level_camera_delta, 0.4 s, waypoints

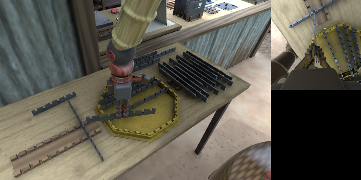R -36 549 440, -2 100 0, -20 0 98, 6. Base. Camera 662, 2 69 72, 100 -3 0

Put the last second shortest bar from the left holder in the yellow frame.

R614509541500454500494
